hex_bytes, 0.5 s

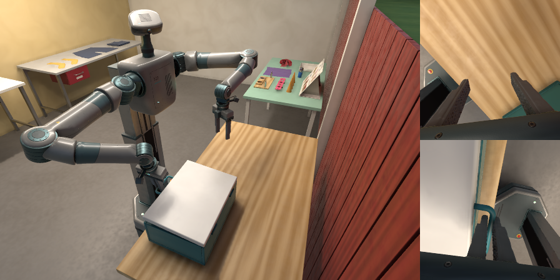R -244 813 765, 7 97 23, -92 -3 40, 10. L 63 746 1114, 1 100 0, 59 -1 -81, 80. Base. Camera 974, -1 58 82, 100 1 0

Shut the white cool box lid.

81280583E800800800FFF80080080080080080060E800800800
